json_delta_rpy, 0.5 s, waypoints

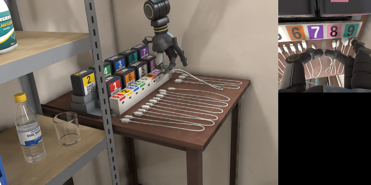R 641 -347 73, -10 -11 -99, -19 -98 12, 4, tips 0 -16 159, 30 93 177, 0 11 161, -30 93 177. Base. Camera 191 822 484, 43 -82 -37, -90 -43 -9

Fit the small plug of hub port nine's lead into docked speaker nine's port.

{"arm": {"position": {"x": 24.0, "y": -3.8, "z": 9.5}, "rotation": {"roll": 2.7, "pitch": 0.4, "yaw": 4.3}, "grip": 0.00, "thumb": {"thumb_x": 0.0, "thumb_y": 10.1, "thumb_z": -6.9}, "index": {"index_x": 0.0, "index_y": 1.2, "index_z": -1.3}, "middle": {"middle_x": 0.0, "middle_y": -16.9, "middle_z": -11.0}, "ring": {"ring_x": 0.0, "ring_y": 1.7, "ring_z": -0.1}}}
